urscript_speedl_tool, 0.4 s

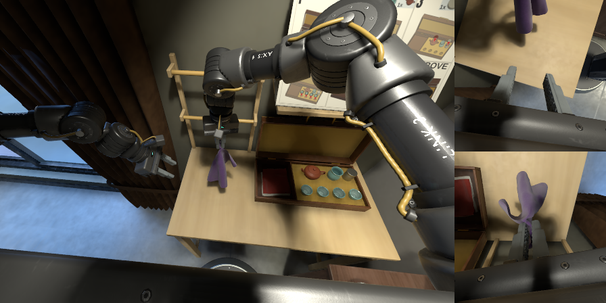R -26 470 405, -5 100 -4, -98 -6 -18, 7. L -206 525 335, 48 87 10, 0 12 -99, 42. Base. Head 5 52. Camera 759, 0 78 62, 100 0 0

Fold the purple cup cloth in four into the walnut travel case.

speedl(in_tool([0.030, 0.003, -0.002, 0.03, 0.03, -0.60]), a=5) # right
rq_move(238) # right
speedl(in_tool([-0.001, 0.000, 0.022, -0.04, 0.28, -0.03]), a=5) # left
rq_move(164) # left
set_base([0.000, 0.000, 0.000])
set_head([0.00, 0.00])
